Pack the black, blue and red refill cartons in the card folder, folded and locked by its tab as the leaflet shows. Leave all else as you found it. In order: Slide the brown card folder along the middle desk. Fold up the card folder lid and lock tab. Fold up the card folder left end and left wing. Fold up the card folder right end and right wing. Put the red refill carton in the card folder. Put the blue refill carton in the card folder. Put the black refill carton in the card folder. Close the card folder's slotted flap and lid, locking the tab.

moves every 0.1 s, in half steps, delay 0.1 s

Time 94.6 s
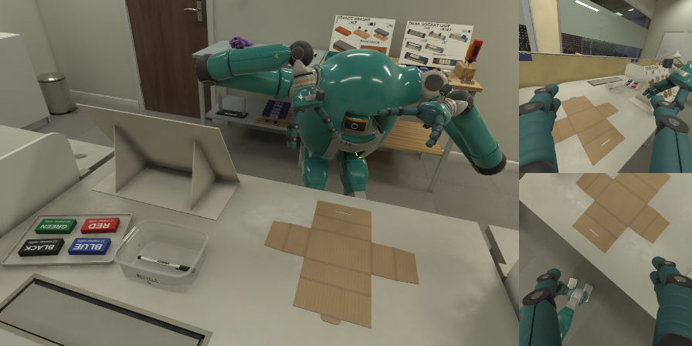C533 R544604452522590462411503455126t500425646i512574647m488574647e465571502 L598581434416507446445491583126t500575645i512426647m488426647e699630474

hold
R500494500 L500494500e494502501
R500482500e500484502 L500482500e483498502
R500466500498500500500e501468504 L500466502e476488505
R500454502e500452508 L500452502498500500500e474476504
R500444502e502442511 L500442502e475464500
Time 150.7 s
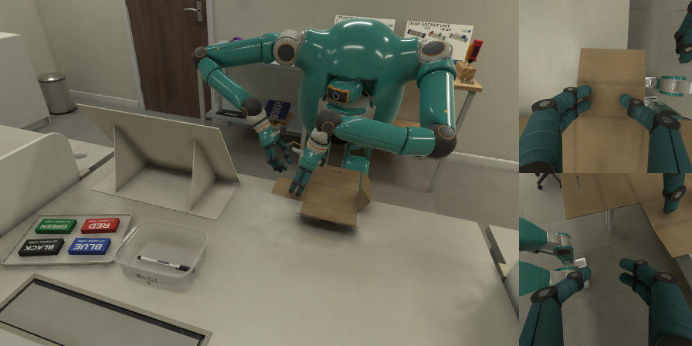C533 R531650493555577468450501414040t500471646i512528647m488528646e452577563 L538645450476597505531503595040t500529646i512472647m488471646e625596440

R491502488492526490500
R491502484492526490500
R491502484492528490500 Lm500503500
R487502476488530489500
R484506470487528487500
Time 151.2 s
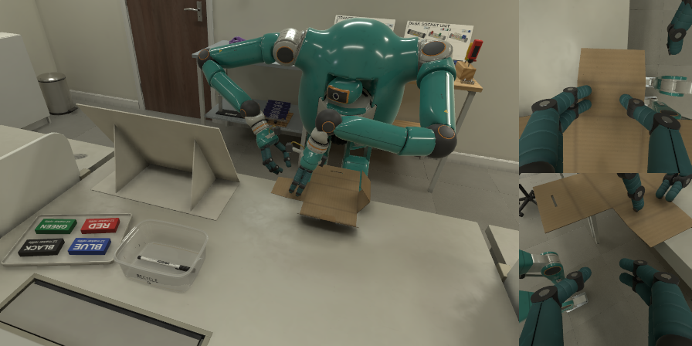C533 R529650489552569450431501428040t500471646i512528647m488528646e455582573 L538644450476597505531503595040t500529646i512472647m488472647e625596440

R493520470490518490500
R504532472
R511534472
R513526470
R513512468
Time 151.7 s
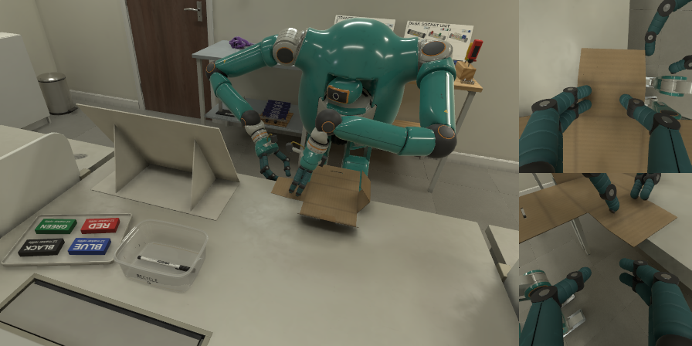C533 R528655481549562439421501438040t500471646i512528647m488528646e461595577 L538644450476597505531503595040t500529646i512472647m488472647e625596440

R511498468
R505474479502498502500
R498452489503494503500
R499442485509486506500
R506444475512478511500 Lm500503499
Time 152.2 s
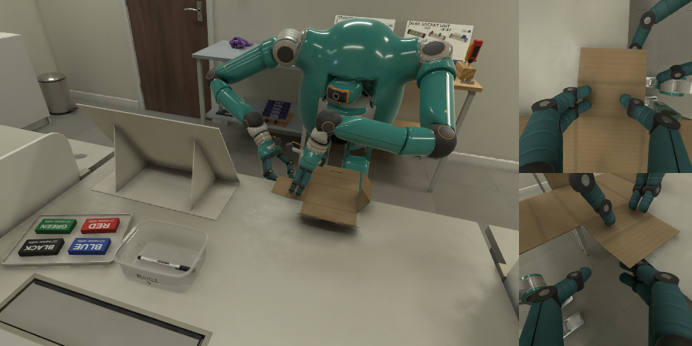C533 R530652475550563440423501437040t500471646i512528647m488528646e461599571 L538644450476597505531503595040t500529646i512472647m488472647e625596440

R518452473513474513500
R523464479513474513500
R517478489508482508500
R505494497503494503500i500501499 Lm500501501
R492514506497508495500 Lm500500501
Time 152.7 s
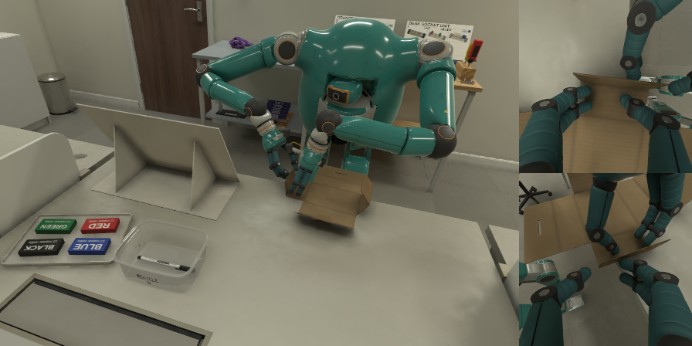C533 R534641470553574458437501423040t500471646i512528647m488528646e454591551 L538645450476597505531503595039t500529646i512472647m488474646e625596440

R483528511492518490500
R478532514488522489500 Lm500499501
R480528514488520491500 L500502502
R488518509493512494500 L500486500m500499501
R495508503i500499501 L507470497m500499501
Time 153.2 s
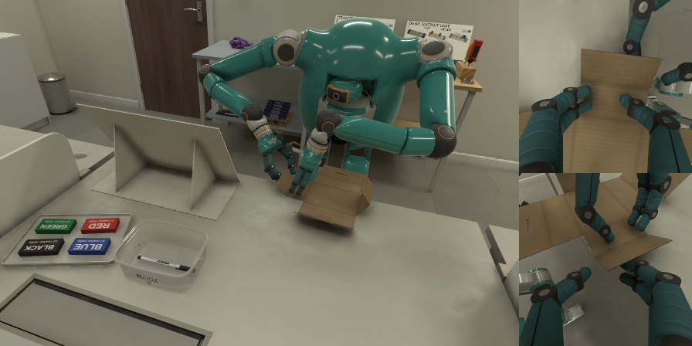C533 R530647472551567446427501432041t500471646i512528646m488528646e457594563 L538645450476597505530502595039t500529646i512472647m488474646e625596440

L539472482500500492500
L568488472500500484500e536488486
L552498479499500487500
L520502494
hold
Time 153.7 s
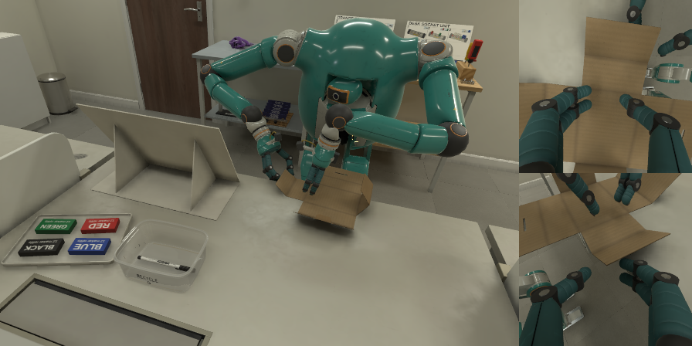C533 R529648473551566445426501433040t500471646i512528647m488528646e457594565 L548640446484599505531500595040t500529646i512472647m488472647e631593437

hold
hold
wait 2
L498500500
hold
hold
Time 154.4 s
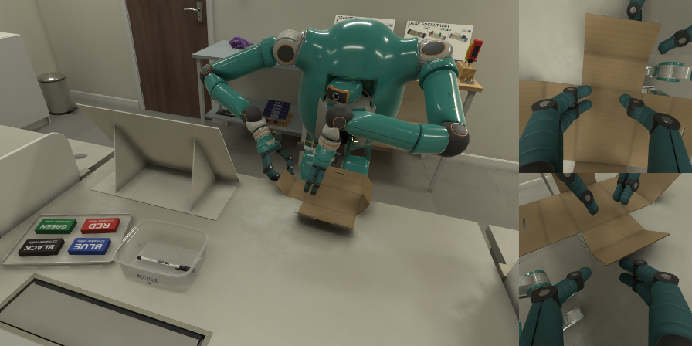C533 R529648473551566445426501433040t500471646i512527647m488528646e457594565 L548640446484599505531500595040t500529646i512472647m488472647e631593437

hold
L539498484500500490500
L579498469498500481500
L595502462497500479500
L586510466499500479500
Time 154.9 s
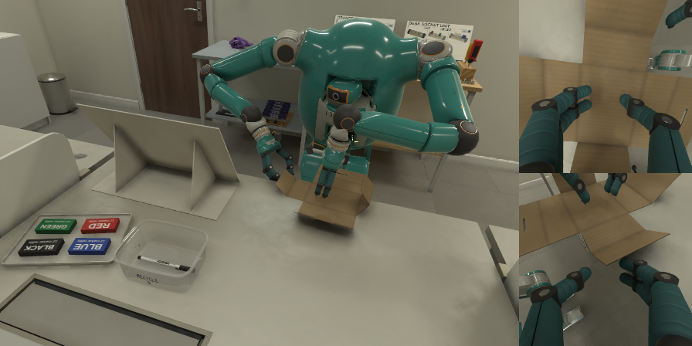C533 R529648472551566445426501433040t500471646i512527647m488528646e457594565 L559640442493600504530499595040t500529646i512472647m488473647e636590435

L556524478499500485500
R500496498500498500500 L525536489
R510478490507488506500 L509528498
R522462483512478511500
R531466480515472516500 Lm500499500
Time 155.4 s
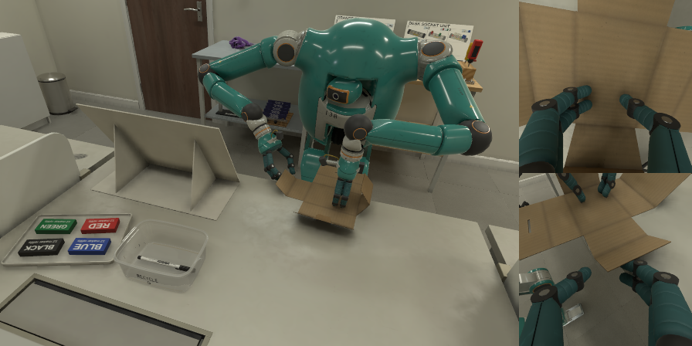C533 R532643471552570452431501427040t500471646i512527647m488528646e455592557 L569645438500600503530497595039t500529646i512472647m488473646e644590435

R535480481514470518500
R540496478514470518500
R542506479513472515500 Lm500498501
R529506488508482510500 L500506500
R507502497502494502500i500501499
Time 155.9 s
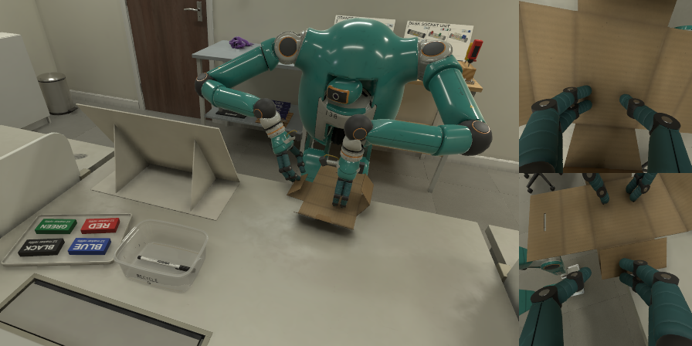C533 R541642467551582473451501413040t500471646i512527647m488528646e457596535 L570645438500600503530497595039t500529646i512473646m488473646e644590435

R482494508495510493500 Li500499500
R465490517491522488500 Lm500497501
R463502528489528485500
R468518534487528485500
R481538529485526484500i500500501 Lm500497501
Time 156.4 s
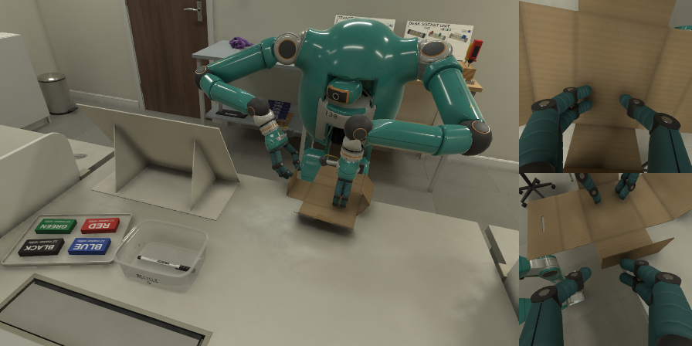C533 R534642471552575460438501422041t500471646i512528646m488528646e454592548 L570645438501600502530497595039t500529646i512473646m488473646e643590435

R495554521485526484500
R508564510487526487500 Lm500496502
R522562501488524489500i500499500 Li500499501
R542542489493514494500
R553514481
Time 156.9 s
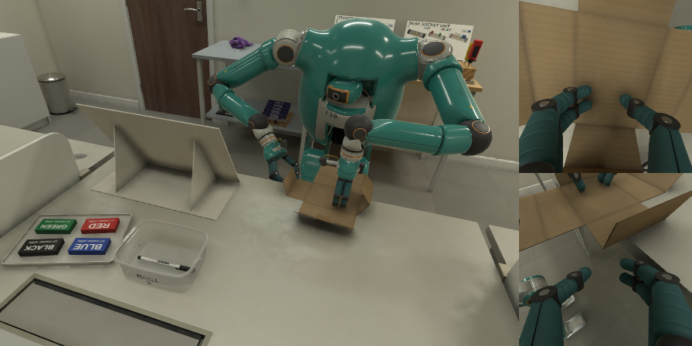C533 R536656474549563440422502438040t500471646i512528647m488528646e464604569 L570645438501600502530497595039t500529646i512472647m488473646e643590435

R535480483 Li500499500
R510458492502496502500
R500446490507488506500 Lm500495501
R504442481510482509500
R516446475512478511500
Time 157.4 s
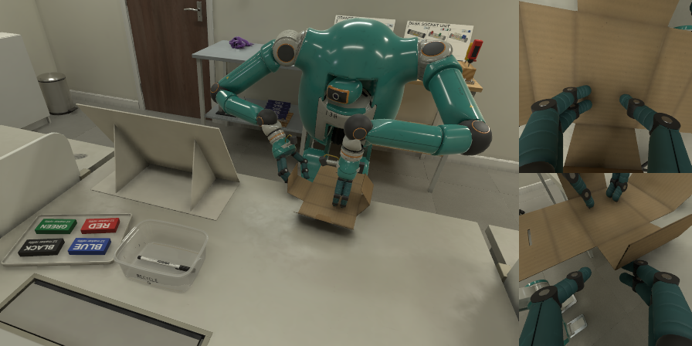C533 R542646470551566445426501432040t500471646i512528647m488528646e465609559 L570645438501600502530497595040t500529646i512472647m488473646e643590435

R526456475514476511500
R534470475513474513500
R540484476513472515500 Lm500495502
R544498479513472515500
R541506481511474515500 Lm500494502
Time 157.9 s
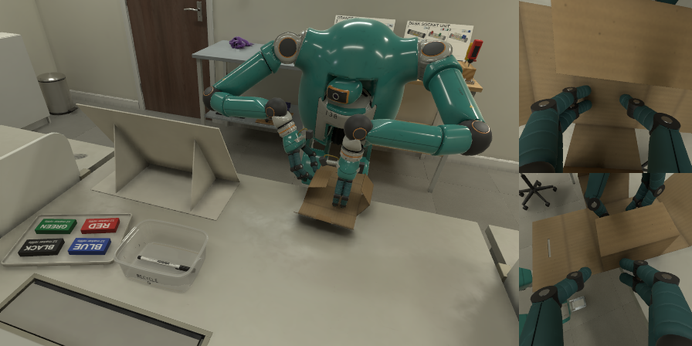C533 R550640465552577464443501418040t500471646i512528647m488528646e463607536 L570645438501600502530497595040t500529646i512472647m488473646e643590435

R525506487506484510500
R507502495 Li500501500
R488496508497508495500
R472494514494516488500
R461496516492520488500
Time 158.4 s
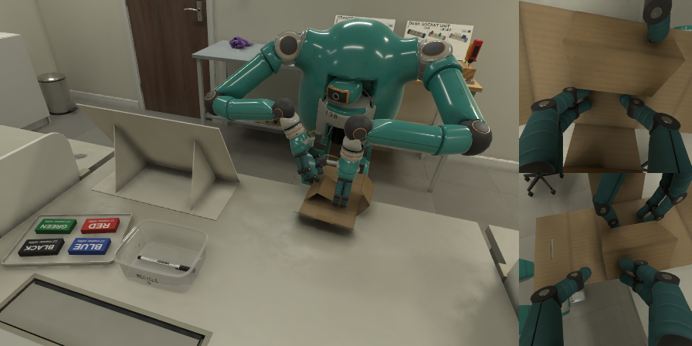C533 R553640464551580469447501415040t500471646i512528647m488528646e466607526 L570645438501600502530497595040t500529646i512472647m488473647e643590435

R460500515491520488500
R461510516491522488500
R463516516490520490500
R477512511493512494500
Lm500493501
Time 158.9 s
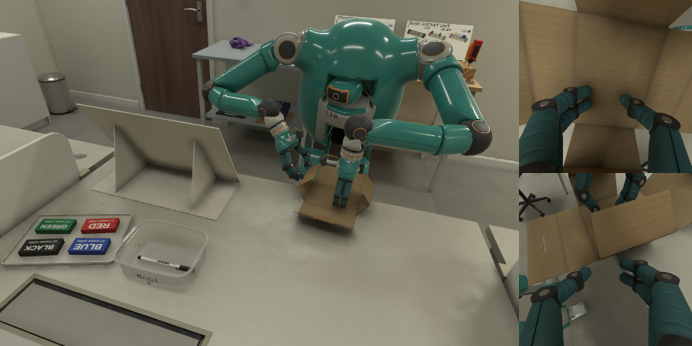C533 R543641468552571453433501426040t500471646i512528647m488528646e461605547 L570645438501600502530498595040t500529646i512472647m488472647e643590435

R498502498
hold
R498498502 L498504498
R486486515500496498500 L491494488502502500500
R476476525500492500500t500496499i500504500m500504500 L477484474500506500500m500494502
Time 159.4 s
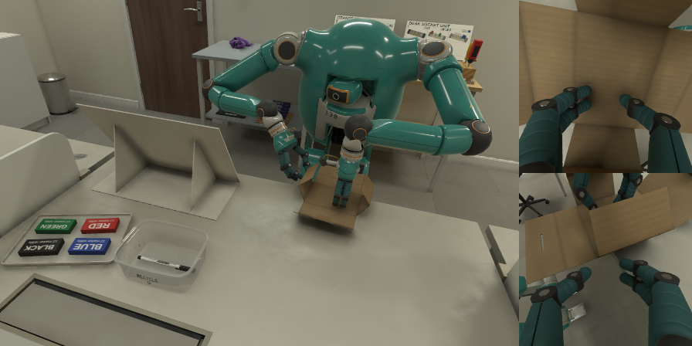C533 R542641468553571453432501426040t500471646i512528647m488528646e461604550 L569645438501600503530497595040t500529646i512473647m488471646e643590435

R476468517503492503500t500493499i500507500m500507500 L459486454498510502500m500498501
R479466501505492505500t500494500 L447496437496512501500m500504499
R484468480508498510500e485468458 L451504435496510501500m500505499
R490472465509502512500i500502500 L462504444m500505499
R493472459509500512500 L474502451498502502500
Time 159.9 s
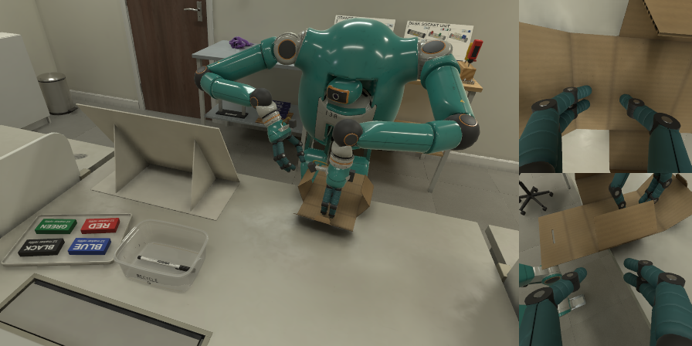C533 R537633469551576459436501423053t500464646i512534647m488534646e455592548 L558643424500600501538499592041t500529646i512473647m488470647e633586434

R492472461509496512500 L481502457
R492472461511492513500 L483500459
R492472461511492513500 L482500461
R490470461509492512500 L483500459
R490470461509492512500 L484496463
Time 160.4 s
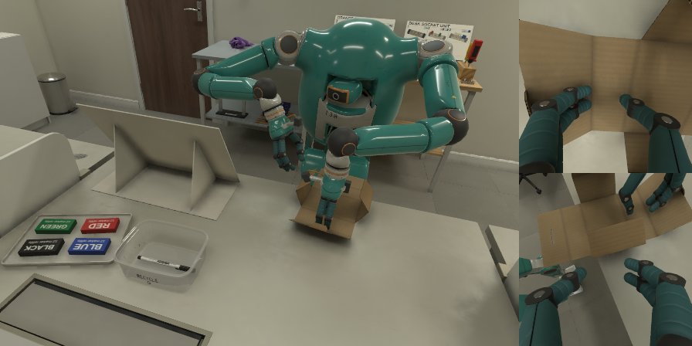C533 R534626459543585469440501420054t500464646i512535647m488534646e455589529 L553643412500600501538499592040t500529646i512473647m488472647e625583434

R490472461509492512500 L497472487e494490499
R492472461509492512500 L509442512e519484490
R492472461509494512500 L522416519e532470485
R492474465509494512500 L527404516t500495500i500504500m500504500
R495482478506496510500 L537416517505494503500t500494500i500505500m500505500
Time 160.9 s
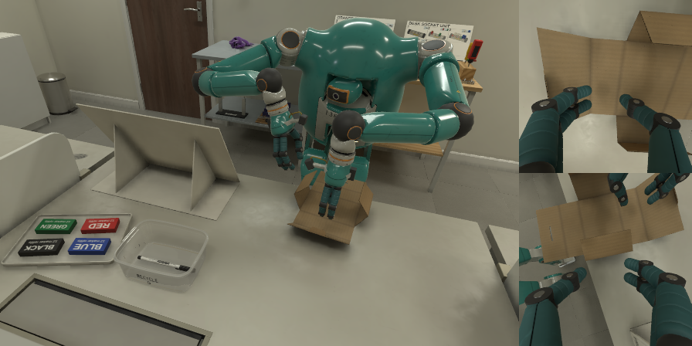C533 R532618448534592479446501416054t500464646i512535647m488534646e459584513 L555629412500600500538500592039t500529646i512473647m488473647e625578433

L546440523511486507500t500494500i500505500m500505500
R500500498500500500500 L551468528516480510500t500496499m500503499
R500500500 L553486529521476515500t500489497i500509498m500509498
L555498529523474516500t500499500i500501500m500501500
L557500529523472516500t500502501
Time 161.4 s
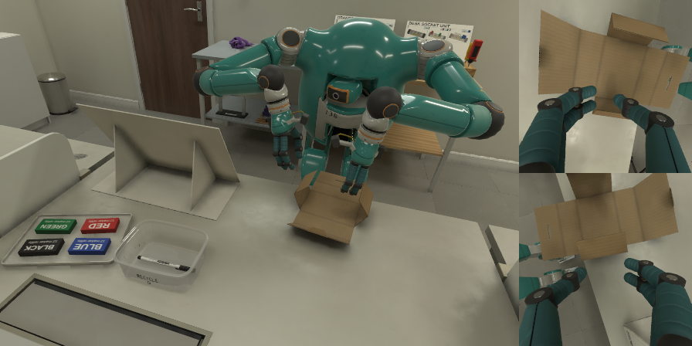C533 R531617447532593482447502415054t500464646i512535647m488534646e461582508 L567618419489599511523492597020t500518644i512481646m488481646e642576431

L556502531523472516500
L556502531523474516500
L556500531523474516500
L556500531523474516500
L558502532523474516500
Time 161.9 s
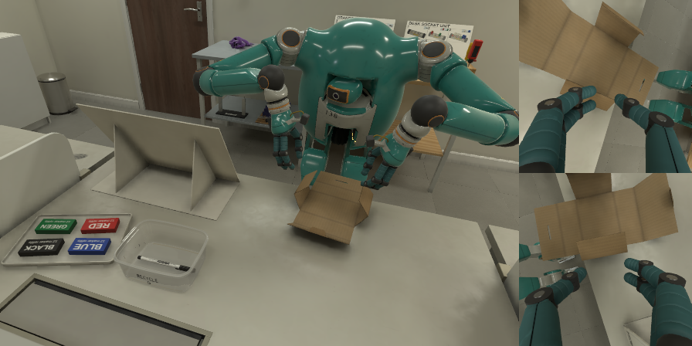C533 R531617447532593481447502415054t500464646i512535647m488534646e461582509 L582618428470592526501474596026t500522646i512479646m488479646e665583436

R505500497500498502500 L558502532521472515500
R525498481503494507500 L556502531521472515500
R547496466506490512500 L557502529523474516500
R559496458509490514500 L559502530523474518500
R559496456509490514500 L558502532521474517500
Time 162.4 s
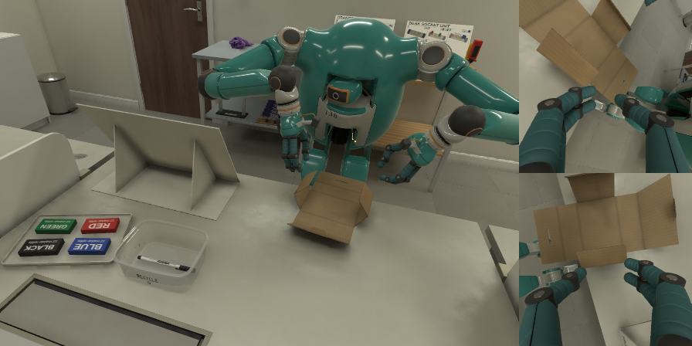C533 R538616442528595485451501413054t500464646i512535647m488534646e466582500 L597618436449580532483454587026t500522646i512479646m488479646e689586449

R559496458507488514500 L558502534521474515500
R559496458507488516500 L556502533521474515500
R557494458507488516500 L556502531521474515500
R555494459505490513500 L555502529521474515500
R534498475503494507500 L533502518514484509500
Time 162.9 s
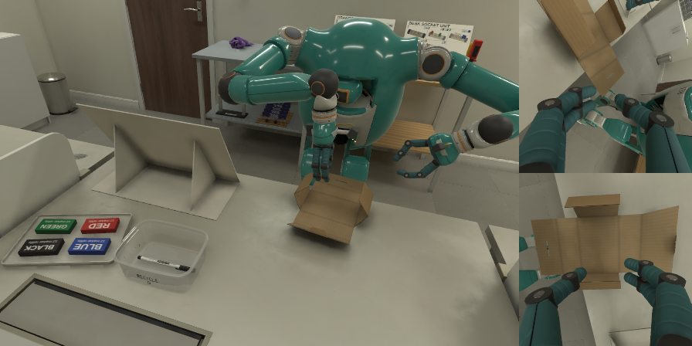C533 R554615429514599496462502408054t500464646i512535647m488534646e489576477 L613618446429563531470434569026t500522646i512479646m488479646e714582474

L511502507
R498500500500500500500
R498500500 L498500500500500500500
hold
hold
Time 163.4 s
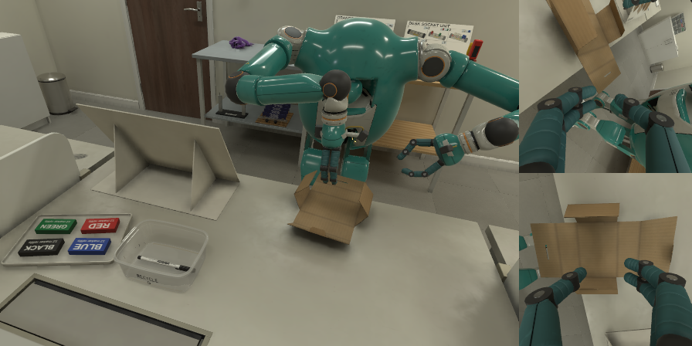C533 R556615428513599496462502407054t500464646i512535647m488534646e491575475 L614618447427562530470432567026t500522646i512479646m488479646e715581476

hold
hold
Re494486499
Re486460499
Re484438498
R498496498e486430499
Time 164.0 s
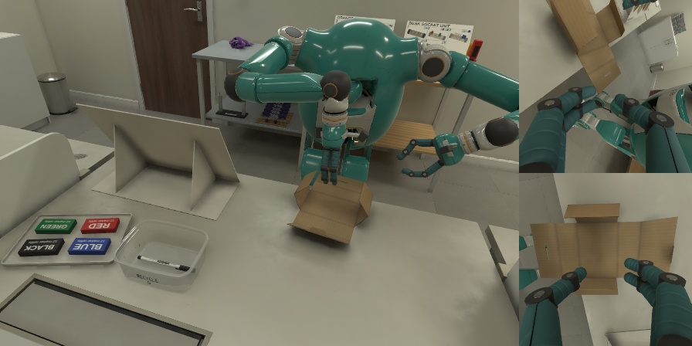C533 R556615428513599496462502407054t500464646i512535647m488534646e489568475 L614618447427562530470432566026t500522646i512479646m488479646e715581476

Re490432500
Re493434503
R500498500498500500500e500432502
Re503430503
R500500500e508436502
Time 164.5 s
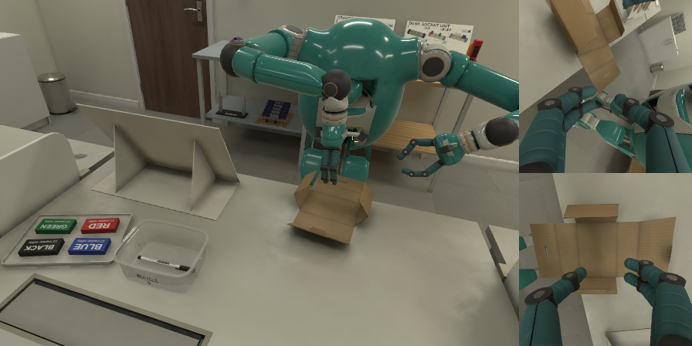C533 R556615428513599496463501407054t500464646i512535647m488534646e488553475 L614618447427562530470432567026t500522646i512479646m488479646e715581476

Re512436503
Re518438502
R500496498e522438503
Re522448503
hold
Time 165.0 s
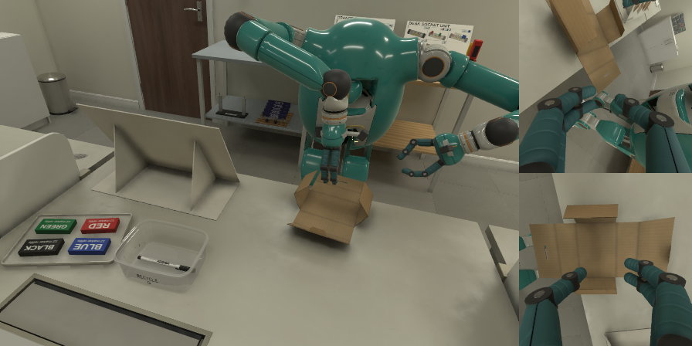C533 R556615428513599496463501407054t500464646i512535647m488534646e492536476 L614618447427562530470432567026t500522646i512479646m488479646e715581476

L500500500
hold
hold
hold
B500498502
B501495504
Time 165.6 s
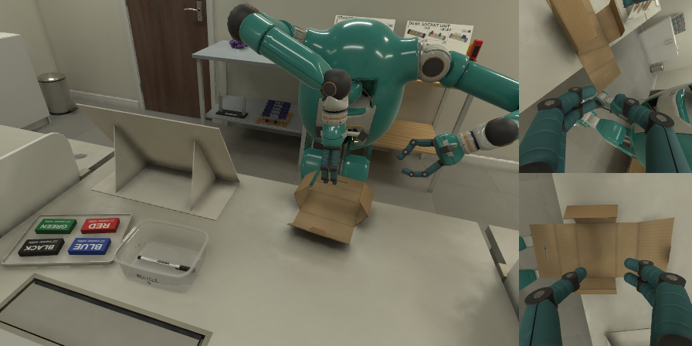C533 R556615428513599496463501407054t500464646i512535647m488534646e493533476 L614618447427562530470432567026t500522646i512479646m488479646e715581476

B502492508
B502488512
B503485515
B504481518
B505478521
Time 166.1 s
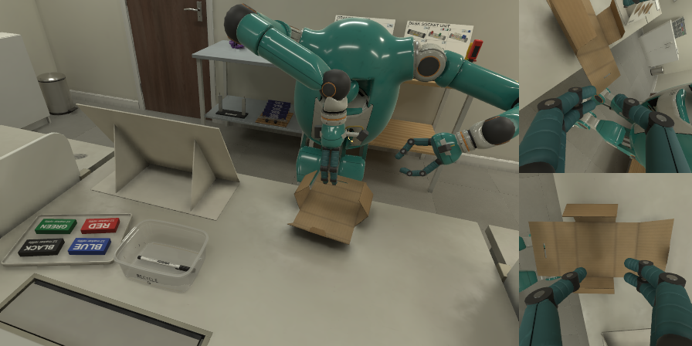C533 R555615428513599497466501406054t500464646i512535647m488534646e490533473 L613618448426561528468432565026t500522646i512479646m488479646e712581481

B505475524
B505473527
B506470530
B507468532
B508466533
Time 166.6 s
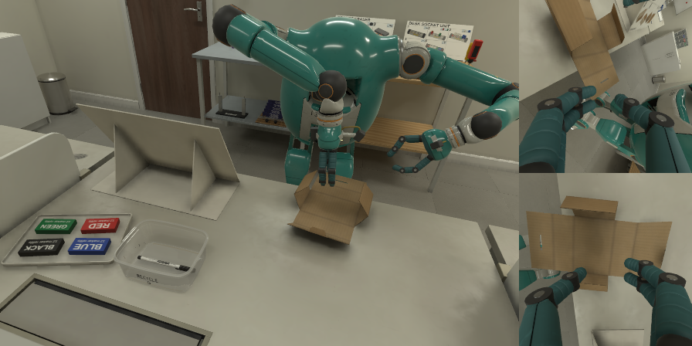C533 R552615426513599498475501403054t500464646i512535647m488534646e484533465 L608618452424561521462432562026t500522646i512479646m488479646e703581494

B508464535
L500500500 B508463536
B508462537
B508462538
B508461539
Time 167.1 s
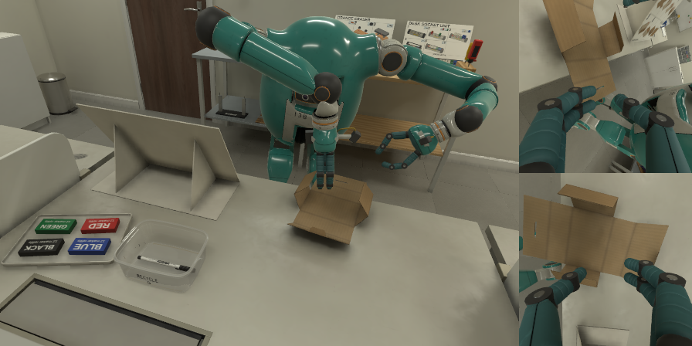C533 R548615423513599500488501401054t500464646i512535647m488534646e475533452 L600618455422562511454432557026t500522646i512479646m488479646e689581510

B509461538
B509462538
B508462537
B508463536
B508465535
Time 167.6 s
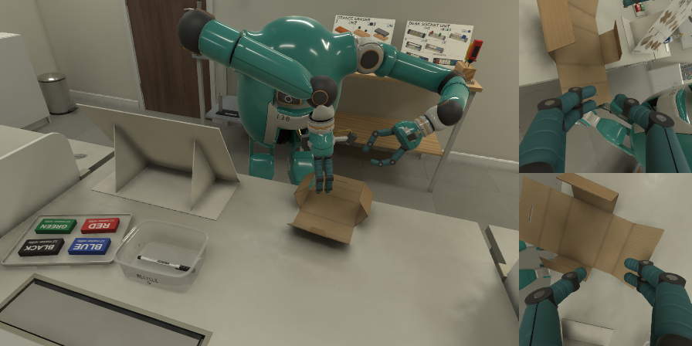C533 R545615418513599502502502400054t500464646i512535647m488534646e468533437 L591618458421562499446432549026t500522646i512479646m488479646e672581525

B507467533
B506468531
B506470529
B506473527
B505476524
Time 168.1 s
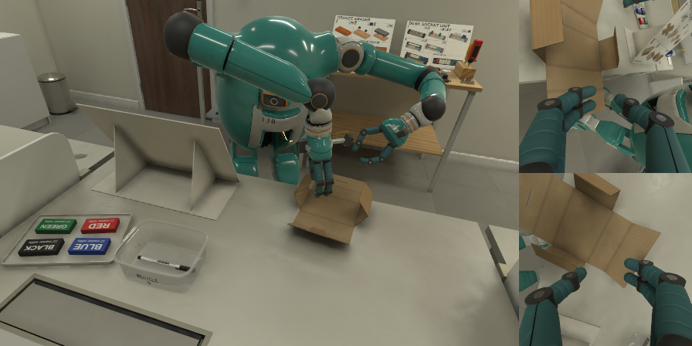C533 R542615415513599503514501401054t500464646i512535647m488534646e464533424 L583618460422562490441432542026t500522646i512479646m488479646e656581536

B504479521
B504481518
B503485515
B502488511
B501492508
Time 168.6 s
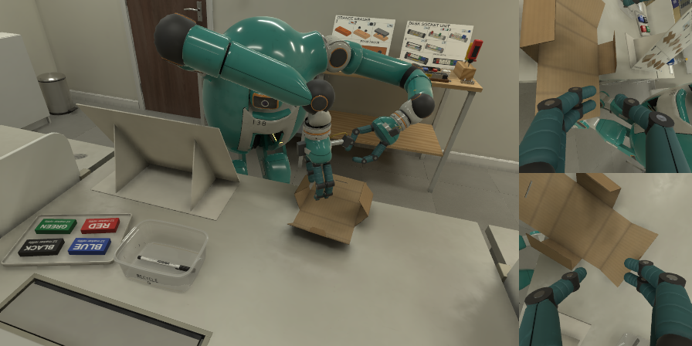C533 R541615412513599504522501402054t500464646i512535647m488534646e463533415 L579618460423562484437432538026t500522646i512479646m488479646e645581542

B501496505
hold
hold
hold
hold
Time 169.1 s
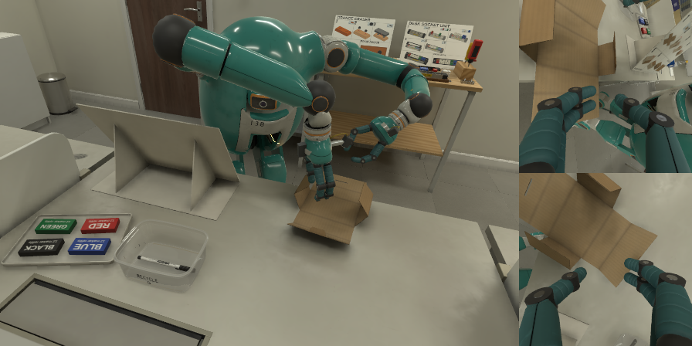C533 R541615412513599505523502403054t500464646i512535647m488534646e463533414 L578618461423562483437432537026t500522646i512479646m488479646e643581543

R475500494500516500500
R453500489500532500500
R442498487500538500500
R443498487500538500500
R443498487500538500500
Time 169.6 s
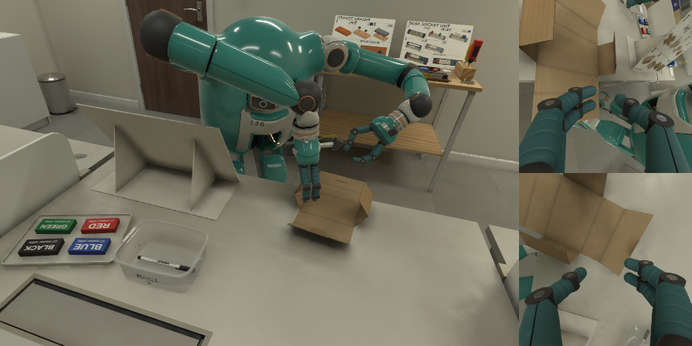C533 R531615409513599501501501400054t500464646i512535647m488534646e452530414 L578618461423562483437432537026t500522646i512479646m488479646e643581543

R443498487500536500500
R443496489500538500500e448484511
R443496491502538500500e454480514
R445496491502538500500
R443498491500536500500
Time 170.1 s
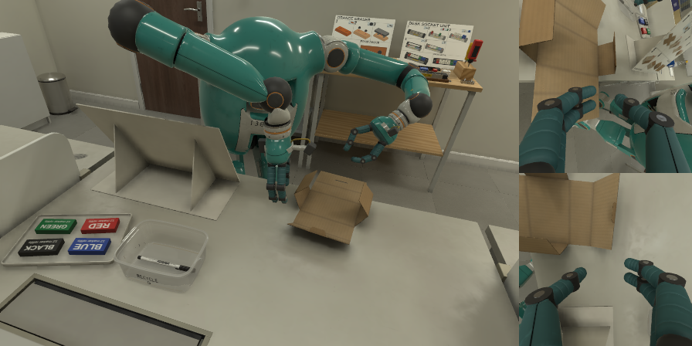C533 R518614406514599497470501405054t500464646i512535647m488534646e441527416 L578618461423562483437432537026t500522646i512479646m488479646e643581543

R443496491500536500500
R442498493500538500500
R444496493500538500500
R444496493500538500500
R442496493502538500500
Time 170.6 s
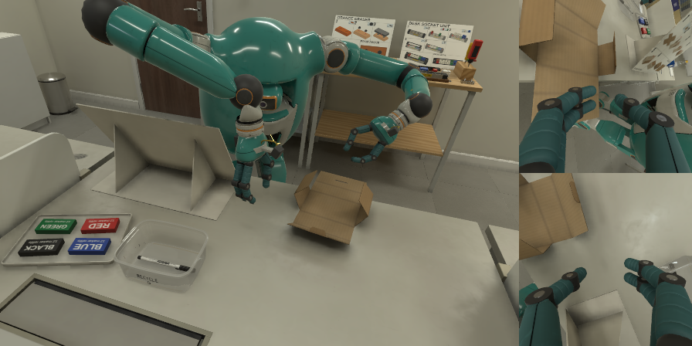C533 R502613404512599492439501421054t500464646i512535647m488534646e427525421 L578618461423562483437432537026t500522646i512479646m488479646e643581543

R444496495502536500500e458490523
R444498495500536502500e458492523
R444496495500538502500e460502522
R444500495502538500500e458504523
R444498495500538500500
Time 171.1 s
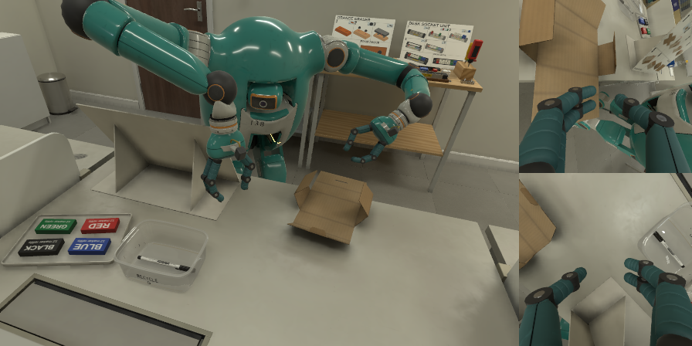C533 R487612402508599489415501447054t500464646i512535647m488534646e415524427 L578618461423562483437432537026t500522646i512479646m488479646e643581543

R443498497500538500500
R443500497500538500500
R443500497500536502500
R443500497502536502500
R443500499502538500500
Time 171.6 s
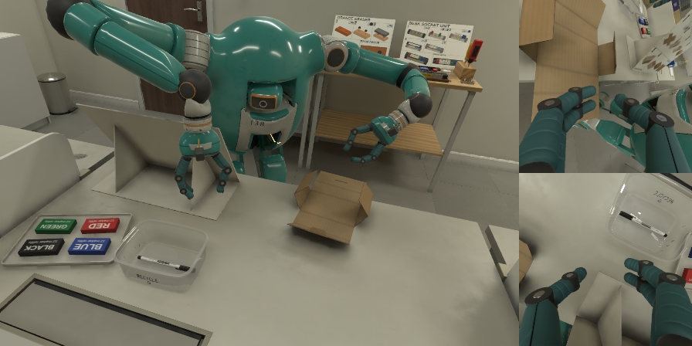C533 R471612401504599486402501480054t500464646i512535647m488534646e404526434 L578618461423562483437432537026t500522646i512479646m488479646e643581543

R445502500500538500500
R445504500500538500500
R445504500500538500500
R445504500502538500500
R445506500502536500500
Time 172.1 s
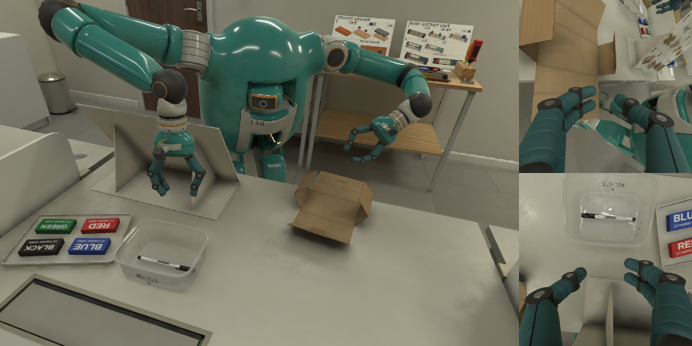C533 R456612401499599486401501516054t500464646i512535647m488534646e394530442 L578618461423562483437432537026t500522646i512479646m488479646e643581543

R443508499500538502500
R445508500500538502500
R445508500500538500500
R445510500500536500500
R444512502500538500500
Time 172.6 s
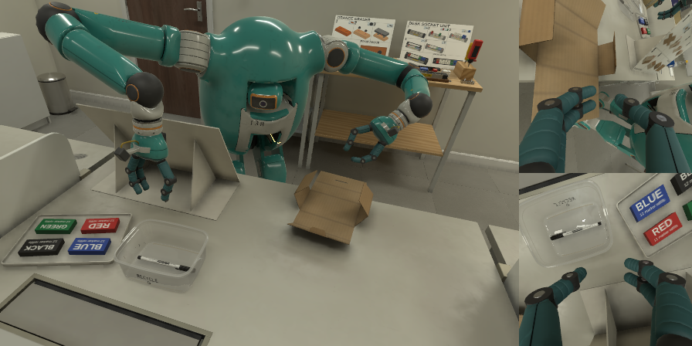C533 R440614401494599488415501552054t500464646i512535647m488534646e385535452 L578618461423562483437432537026t500522646i512479646m488479646e643581543

R446514502500538502500
R446516502502538502500
R447516500502538500500
R447518500500538500500
R446520502500536500500
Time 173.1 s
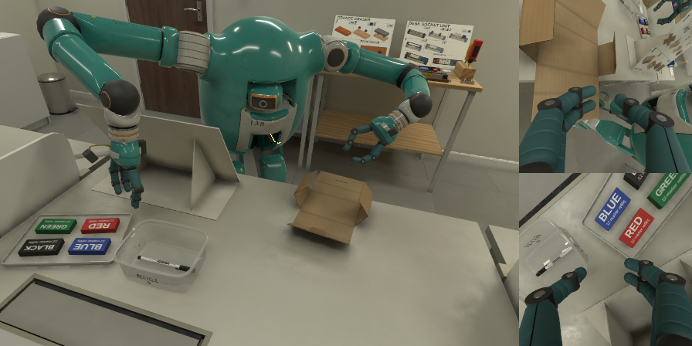C533 R426618401490599491436500576054t500464646i512535647m488534646e382537457 L578618461423562483437432537026t500522646i512479646m488479646e643581543

R446520502500536500500
R446522502500538500500
R447526500500538502500
R446528502500538502500
R448528502500538500500
